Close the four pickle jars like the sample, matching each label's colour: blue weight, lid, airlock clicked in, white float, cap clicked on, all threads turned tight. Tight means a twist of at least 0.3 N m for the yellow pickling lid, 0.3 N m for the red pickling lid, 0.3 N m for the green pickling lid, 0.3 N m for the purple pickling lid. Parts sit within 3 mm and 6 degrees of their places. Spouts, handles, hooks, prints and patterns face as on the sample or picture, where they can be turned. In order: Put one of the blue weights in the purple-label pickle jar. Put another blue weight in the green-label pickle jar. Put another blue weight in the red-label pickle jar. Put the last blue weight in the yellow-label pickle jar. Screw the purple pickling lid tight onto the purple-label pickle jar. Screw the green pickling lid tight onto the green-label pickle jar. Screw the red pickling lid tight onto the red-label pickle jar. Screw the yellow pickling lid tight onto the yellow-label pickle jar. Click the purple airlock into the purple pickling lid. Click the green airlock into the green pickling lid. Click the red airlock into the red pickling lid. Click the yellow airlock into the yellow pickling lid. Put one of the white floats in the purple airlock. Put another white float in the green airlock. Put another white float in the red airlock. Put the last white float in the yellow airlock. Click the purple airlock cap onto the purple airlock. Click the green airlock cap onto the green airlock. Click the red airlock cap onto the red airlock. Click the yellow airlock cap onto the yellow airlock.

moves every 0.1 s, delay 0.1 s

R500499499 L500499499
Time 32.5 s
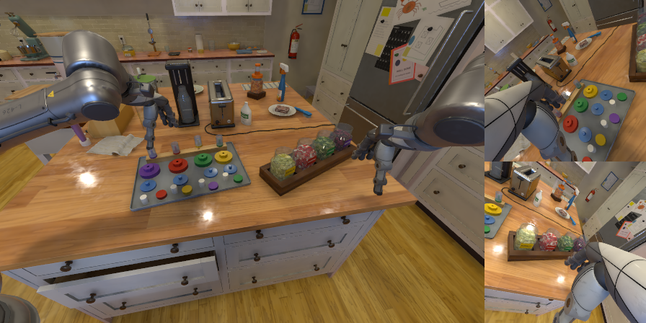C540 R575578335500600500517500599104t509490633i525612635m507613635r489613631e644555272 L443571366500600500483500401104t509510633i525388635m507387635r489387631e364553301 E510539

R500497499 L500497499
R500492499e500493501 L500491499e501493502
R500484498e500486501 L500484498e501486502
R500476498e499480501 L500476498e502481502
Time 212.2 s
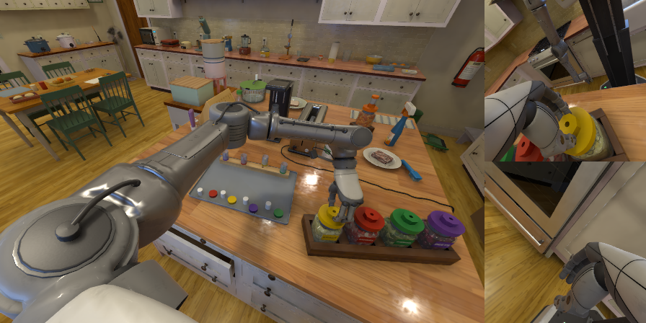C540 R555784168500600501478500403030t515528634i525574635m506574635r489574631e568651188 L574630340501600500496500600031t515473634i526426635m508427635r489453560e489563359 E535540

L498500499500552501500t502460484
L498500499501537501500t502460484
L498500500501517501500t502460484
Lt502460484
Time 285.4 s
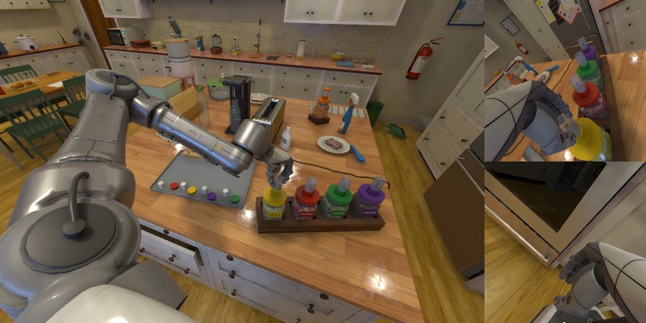C540 R555784167500600500478500403030t515528634i525574635m506574635r489574631e568650188 L529617362500600500417500444024t515470634i526430635m506430635r489454560e422544358 E535540

Lt502467488
Lt502467487
Lt502467487
L500500499t502467487
Lt502467488
Lt502467488
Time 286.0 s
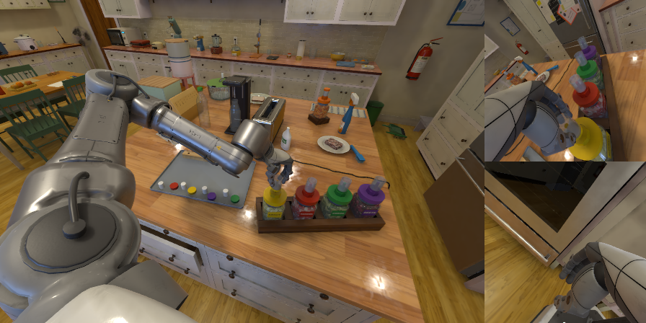C540 R555784168500600500478500403030t515528634i525574635m506574635r489574631e568650188 L529618362500600500417500444024t515470634i526430635m506430635r489454560e422544358 E535540

Lt502467487
Lt502467487
L500500499t502464485i497519493m500518492
L500506499t503462483i497520492m500519491
L500512499t503462483
L500514499t503462483i497521492
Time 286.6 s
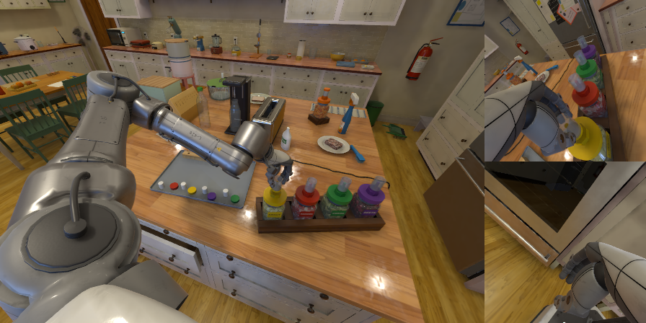C540 R555784168500600500478500403030t515528634i525574635m506574635r489574631e568650188 L529619362500600500417500444024t515470634i526430635m507429635r489454560e422545358 E535540

L500512499t503462483e502505502
L499511498t503462483
L499515498t503461484i496520493
L500519499t505461483i496519493m499519492
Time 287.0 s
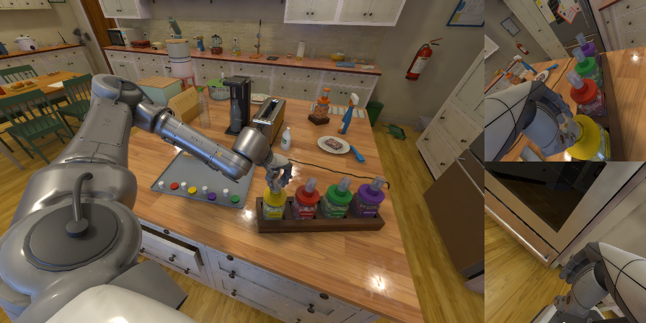C540 R555784168500600501478501402030t515528634i525574635m506574635r489574631e569650189 L530623363501600501417501444024t515470633i527431635m507430634r489454560e424547359 E535540

L499521498t505461483
L499519498t505460483m499518493
Lt505460483
Lt505460483
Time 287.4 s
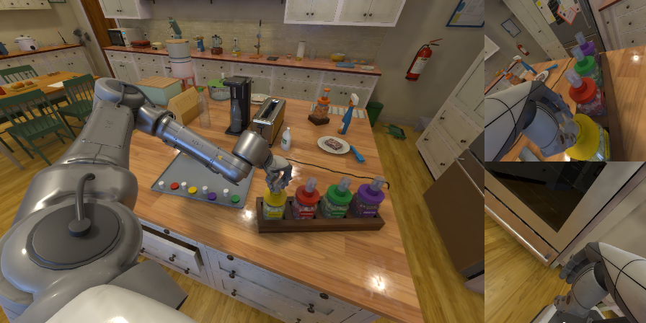C540 R556784168500600501478501403030t515528634i525574635m506574635r489574631e569651189 L530625363501600501417502445024t515471633i527433634m506430633r489454560e424549360 E535540

L499515499t505460483
L499513499t503469489i497513496m500514496
L499505499498501501500t501489498i499504499m500505499
L499497499498502501500t500501500i500499500m500500501
L499496499499502501500m500499500
L498496498i500499500
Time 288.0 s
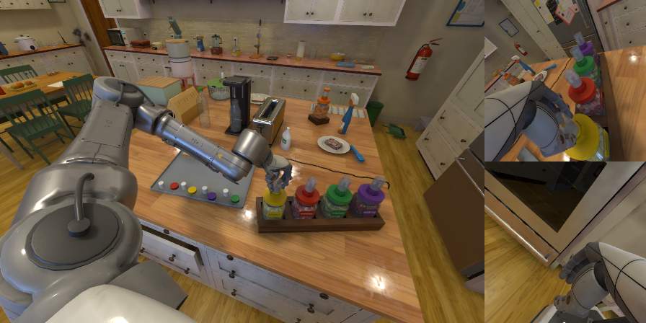C540 R555784168500600500478500403030t515528634i525574635m506574635r489574631e569650188 L530624362501600500416501446026t515473634i527432635m505430634r489454560e423548359 E535540

Lt500499500m500499500
Lt500502500i500498500m500497500
Lt499506500i499493500m501493500r500501503
L500497499t499505500i499491500m501491500r500502506
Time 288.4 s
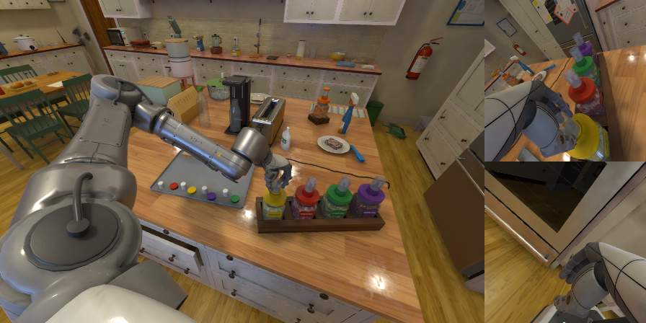C540 R555784167500600500478500402030t515528634i525574635m506574635r489574631e568650188 L529623362500600500416500446030t515474634i527429635m505427634r489454560e423547358 E535540

L500488499t500503500m501493501r500502508
L500476499500499500500i499497500m501498501r500502507
L495462502500496500500m500502501r500501505
L487455508500491500500t500499500
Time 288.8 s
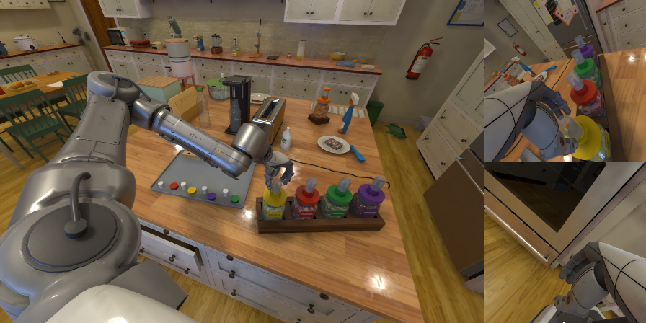C540 R555784167500600500478500403030t515528634i525574635m506574635r489574631e568650188 L529619362500600500416500446043t514478634i526420635m507419635r489456568e422544358 E535540

L471466521500485500500m500501500e476474485
L456486533500481501500r500500501e467482481
L446504538500479501500
L444516536500478500500
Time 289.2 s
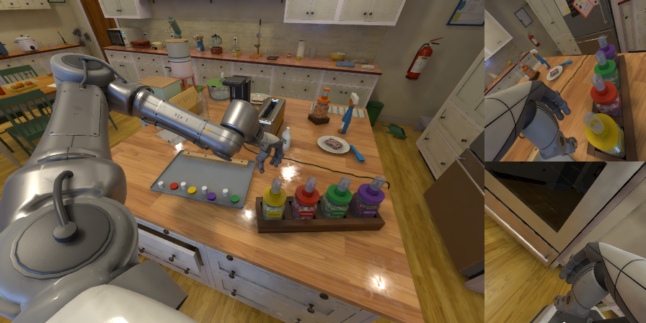C540 R555784168500600501478500402030t515528634i525574635m506574635r489574631e569650188 L518606370500600500427500431041t514478634i525420635m507421635r489457571e412534352 E535540

L447528532500478500500
L451537528500478501500
L457546522501478501500
L464552517501479501500e497520502
